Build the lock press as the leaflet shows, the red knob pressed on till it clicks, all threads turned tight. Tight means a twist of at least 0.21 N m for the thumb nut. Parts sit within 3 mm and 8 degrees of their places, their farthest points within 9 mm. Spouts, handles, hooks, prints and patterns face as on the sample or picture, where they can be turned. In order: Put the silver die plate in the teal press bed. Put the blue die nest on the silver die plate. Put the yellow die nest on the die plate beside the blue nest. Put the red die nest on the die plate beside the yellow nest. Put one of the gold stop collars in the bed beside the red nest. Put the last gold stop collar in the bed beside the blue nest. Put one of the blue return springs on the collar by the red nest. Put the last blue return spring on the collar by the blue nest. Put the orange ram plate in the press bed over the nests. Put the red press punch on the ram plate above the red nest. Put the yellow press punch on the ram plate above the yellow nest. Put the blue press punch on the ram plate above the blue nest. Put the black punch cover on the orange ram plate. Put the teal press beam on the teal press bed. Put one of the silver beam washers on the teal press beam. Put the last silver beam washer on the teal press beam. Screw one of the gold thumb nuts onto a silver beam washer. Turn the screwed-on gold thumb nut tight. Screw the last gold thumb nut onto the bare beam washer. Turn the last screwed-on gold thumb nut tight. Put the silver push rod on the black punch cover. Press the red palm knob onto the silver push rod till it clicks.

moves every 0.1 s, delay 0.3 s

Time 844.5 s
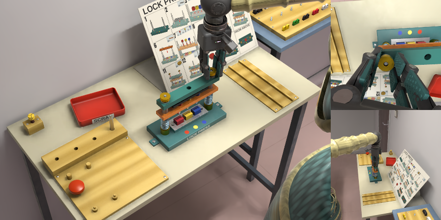C545 R534731527499600500401500488026e653656518

R499500499500552500500
R499500499501552500500
R499500499501552500500e497493498
R499500499500552500500
R499500499501553500500
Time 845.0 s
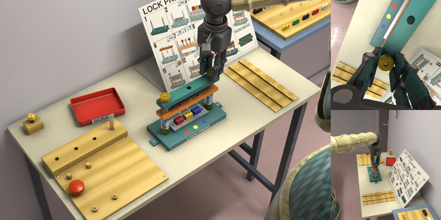C545 R534731527500600500435500576026e652652517

R498500499501552499500
R498500499500552500500e497492498
R498500499501552500500
R499500500501552500500
R499500500501552500500
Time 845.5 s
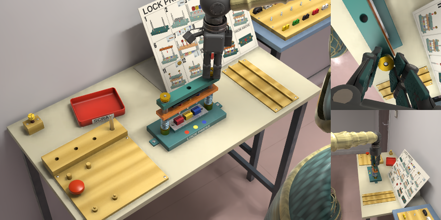C545 R534731527500600500527500596027e651647516

R499500500501552500500e497491497
R499500500501552500500
R499500500501552499500
R499500500501552499500
R499499500501552499500e495488496
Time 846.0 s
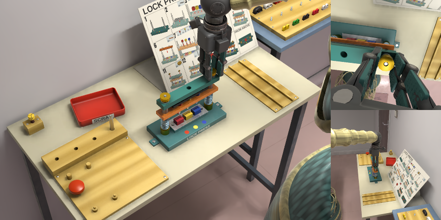C545 R534731527500600499595501530027e649642514

R499499500501552499500
R499499500501552499500
R499499500501547499500
R499499500500540499500
R500499500500528500500
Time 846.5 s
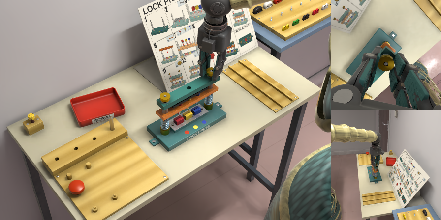C545 R534732527499600499572500430027e647635512

hold
R500499500500503499500
hold
hold
R500499500500500500510
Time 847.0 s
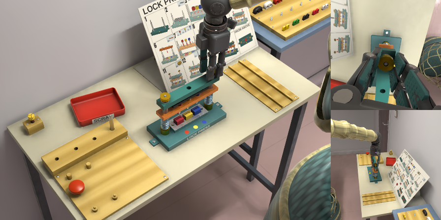C545 R533732527499600500545500411026e645631510

hold
hold
hold
R499500499500492500500e501506502
R499500499500478500500
